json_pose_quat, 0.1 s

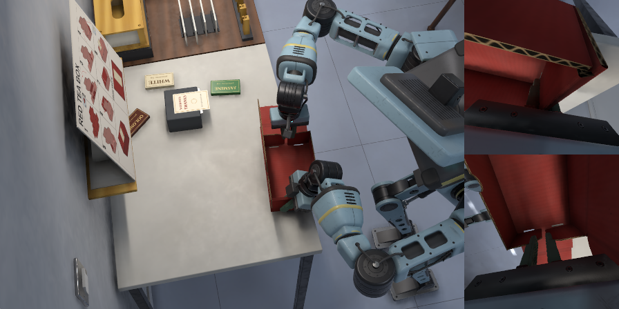R 489 -187 875, 0 0 -100, 100 -7 0, 17. L 547 29 828, 51 -4 -86, 7 100 -1, 9. Base. Camera 765 784 2468, -5 -51 -86, -98 18 -5
{"right": {"position": [0.489, -0.187, 0.875], "rotation": [0.000, -0.732, -0.682, -0.002], "gripper": 0.017}, "left": {"position": [0.547, 0.029, 0.828], "rotation": [0.267, 0.034, 0.963, -0.014], "gripper": 0.009}, "base": [0.000, 0.000, 0.000]}

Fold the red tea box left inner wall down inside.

{"right": {"position": [0.489, -0.188, 0.861], "rotation": [0.001, -0.731, -0.683, 0.001], "gripper": 0.019}, "left": {"position": [0.549, 0.033, 0.813], "rotation": [0.269, 0.026, 0.963, -0.007], "gripper": 0.008}}
